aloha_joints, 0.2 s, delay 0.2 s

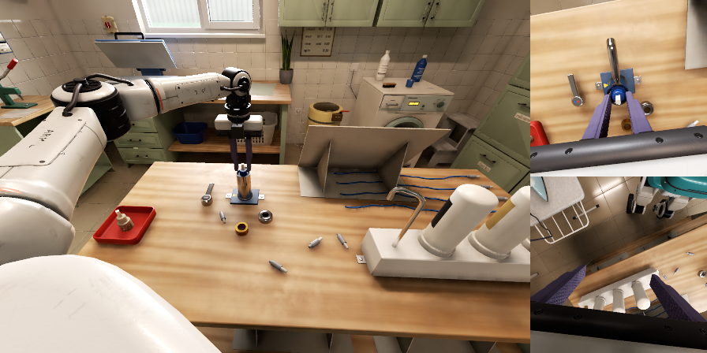R joints 154 33 -126 71 -43 112 -149, 418 -268 480, 0 0 -100, 0 100 0, 128. L joints 100 53 -102 66 -83 89 45, 549 427 142, 0 0 -100, 54 -84 0, 30. Torso joints 389. Head 35 38. Camera 141 50 531, 64 45 -62, 58 -82 0
[1.748, 0.917, -1.786, 1.156, -1.443, 1.545, 0.792, 0.23, 2.694, 0.573, -2.193, 1.245, -0.758, 1.959, -2.603, 1.00, 0.389, 0.614, 0.664]

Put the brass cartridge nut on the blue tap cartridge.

[1.787, 0.923, -1.775, 1.177, -1.440, 1.592, 0.835, 0.45, 2.695, 0.574, -2.193, 1.246, -0.758, 1.959, -2.603, 1.00, 0.389, 0.613, 0.664]
